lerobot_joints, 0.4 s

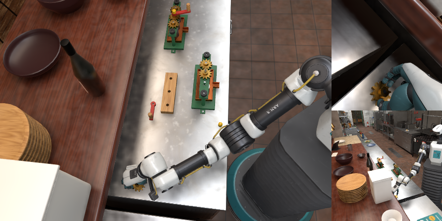R joints 42 5 54 -10 -62 24, 655 -323 25, 0 0 -100, 91 -41 0, 36, tips 15 21 124, 24 72 125, 6 72 125, -10 40 66, -21 39 60. Torso joints 410. Base. Camera 561 -38 1078, -16 -43 -89, -84 53 -11
{"j1.pos": 42.1, "j2.pos": 5.5, "j3.pos": 54.1, "j4.pos": -10.1, "j5.pos": -61.5, "j6.pos": 24.1, "grip.pos": 37, "thumb_x.pos": 15.2, "thumb_y.pos": 21.4, "thumb_z.pos": 124.4, "index_x.pos": 23.8, "index_y.pos": 72.4, "index_z.pos": 125.3, "middle_x.pos": 6.0, "middle_y.pos": 72.0, "middle_z.pos": 125.1, "ring_x.pos": -9.8, "ring_y.pos": 40.3, "ring_z.pos": 65.9, "little_x.pos": -21.4, "little_y.pos": 38.9, "little_z.pos": 59.6, "t1.pos": 410.3, "forward.pos": 0.0, "left.pos": 0.0, "turn_left.pos": 0.0}

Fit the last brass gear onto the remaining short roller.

{"j1.pos": 42.1, "j2.pos": 5.5, "j3.pos": 54.1, "j4.pos": -10.1, "j5.pos": -61.4, "j6.pos": 24.1, "grip.pos": 26, "thumb_x.pos": 15.3, "thumb_y.pos": 26.4, "thumb_z.pos": 124.4, "index_x.pos": 23.8, "index_y.pos": 66.3, "index_z.pos": 125.4, "middle_x.pos": 6.0, "middle_y.pos": 67.0, "middle_z.pos": 125.1, "ring_x.pos": -9.8, "ring_y.pos": 40.3, "ring_z.pos": 66.0, "little_x.pos": -20.7, "little_y.pos": 39.0, "little_z.pos": 59.1, "t1.pos": 410.3, "forward.pos": 0.0, "left.pos": 0.0, "turn_left.pos": 0.0}
